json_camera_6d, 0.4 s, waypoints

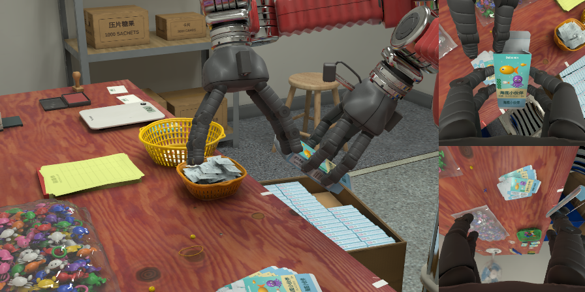R 36 6 791, 12 99 -4, 96 -10 28, 126, tips 18 -74 147, 18 74 147, -18 74 147, -18 -74 147. L 154 25 852, -56 73 40, 16 -38 91, 52, tips 18 34 146, 18 -34 147, -18 -34 147, -18 34 146. Camera 541, -1 -92 -38
{"right": {"position": [0.036, 0.006, 0.791], "rotation": [-0.270, 0.069, 0.960, 0.955, -0.103, 0.277], "gripper": 0.126, "thumb": [0.018, -0.074, 0.147], "index": [0.018, 0.074, 0.147], "middle": [-0.018, 0.074, 0.147], "ring": [-0.018, -0.074, 0.147]}, "left": {"position": [0.154, 0.025, 0.852], "rotation": [-0.813, -0.574, -0.100, 0.155, -0.378, 0.913], "gripper": 0.052, "thumb": [0.018, 0.034, 0.146], "index": [0.018, -0.034, 0.147], "middle": [-0.018, -0.034, 0.147], "ring": [-0.018, 0.034, 0.146]}}

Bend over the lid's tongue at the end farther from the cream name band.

{"right": {"position": [0.030, -0.009, 0.795], "rotation": [-0.278, 0.070, 0.958, 0.953, -0.108, 0.284], "gripper": 0.126, "thumb": [0.018, -0.074, 0.147], "index": [0.018, 0.074, 0.147], "middle": [-0.018, 0.074, 0.147], "ring": [-0.018, -0.074, 0.147]}, "left": {"position": [0.154, 0.024, 0.852], "rotation": [-0.813, -0.574, -0.100, 0.155, -0.378, 0.913], "gripper": 0.037, "thumb": [0.018, 0.028, 0.146], "index": [0.018, -0.026, 0.146], "middle": [-0.018, -0.026, 0.146], "ring": [-0.018, 0.026, 0.145]}}
